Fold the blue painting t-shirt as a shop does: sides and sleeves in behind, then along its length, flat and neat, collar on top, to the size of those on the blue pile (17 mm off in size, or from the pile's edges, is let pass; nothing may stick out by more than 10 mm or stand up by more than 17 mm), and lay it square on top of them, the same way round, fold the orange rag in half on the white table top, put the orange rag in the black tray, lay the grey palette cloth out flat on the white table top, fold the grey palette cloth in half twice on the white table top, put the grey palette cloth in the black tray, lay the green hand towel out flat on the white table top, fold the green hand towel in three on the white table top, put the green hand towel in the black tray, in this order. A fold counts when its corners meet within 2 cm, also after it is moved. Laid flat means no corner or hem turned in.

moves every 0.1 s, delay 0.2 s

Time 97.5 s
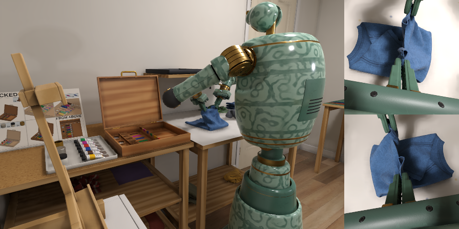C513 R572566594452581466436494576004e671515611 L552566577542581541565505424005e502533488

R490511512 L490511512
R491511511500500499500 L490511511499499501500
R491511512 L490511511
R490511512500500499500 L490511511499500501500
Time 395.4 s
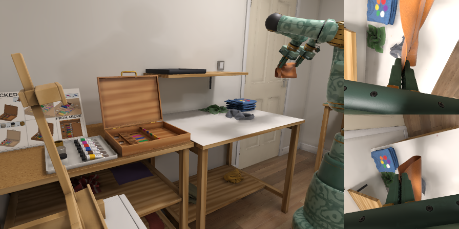C513 R725497640473585546543553427003e809442638 L684497616473585546543553427004e639438551

R500479500e501480498 L500479500e502477498
R500479500e501479498 L500479500e502476498
R501479500e500479498 L500479500e502476498
R501482500e500481499 L500481500e502478499
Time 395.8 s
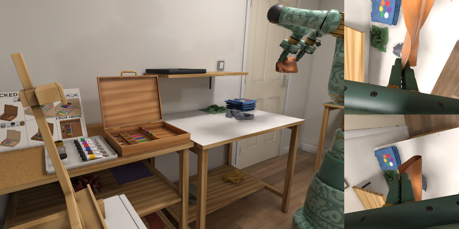C513 R725487640473585546543553427003e809433637 L684488616473585546543553427004e640428550

R500487500e500486499 L500487499e502483500
R500493500 L500493499e501491500
Le501496500
hold
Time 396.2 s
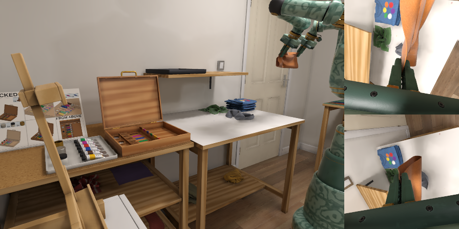C513 R725480641473585546543553427003e809425636 L684480616473585546543553427004e641418550

hold
hold
hold
hold
B500501500
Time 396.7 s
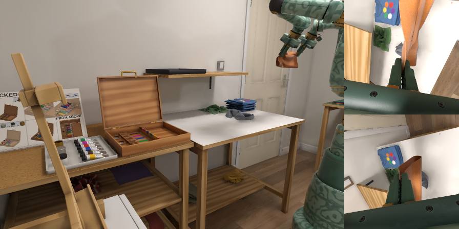C513 R725480641473585546543553427003e809424636 L684480616473585546543553427004e641418550

B502506501
B504513501
B506521502
B507528503
B509535504
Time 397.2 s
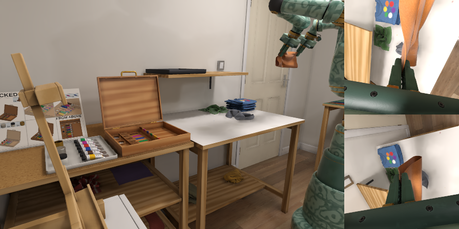C513 R723480640472584546543554427003e806424636 L682480615473585546543553427004e639417549

B511542504
R499499499 B513548505
B514552505
B516557506
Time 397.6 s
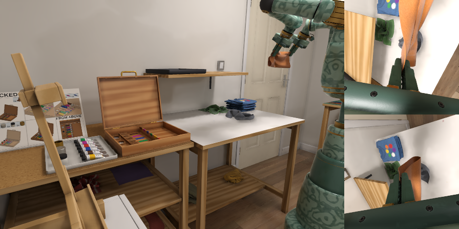C513 R707480636472585545544553428003e791424632 L666480611472585545544553428004e624417544

B517561506
B517565507
B517566507
B519569507
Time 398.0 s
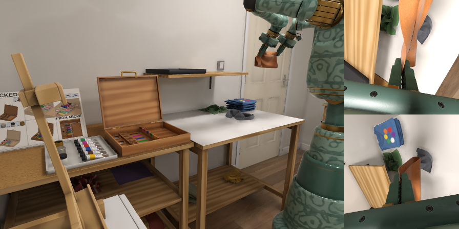C513 R681480629471585545545553429003e764424627 L640480603472585545545553428004e599417535

B519569507
B519569507
B518568507
B518567507
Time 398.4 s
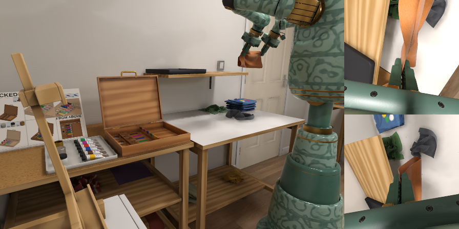C513 R649480620470585544547553430003e733424620 L609480593471585544547553429004e570417524

B517564507
B516561506
R501499500499500500500 B515557506
B514552505
